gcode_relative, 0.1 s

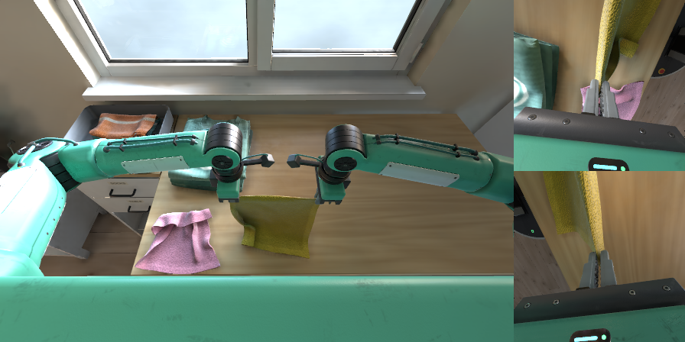R 414 -172 924, 0 0 -100, 100 -4 0, 5. L 418 65 925, 1 0 -100, -100 -1 -1, 4. Base. Head 0 54. Camera 128 -1 1455, 58 0 -81, 0 -100 0

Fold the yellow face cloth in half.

T1 G91 G1 X-4.6 Y-9.4 Z11.4 A-0.2 B0.0 C0.5 S6.3
T2 G91 G1 X-5.4 Y-9.3 Z11.5 A0.0 B0.0 C0.0 S0.0
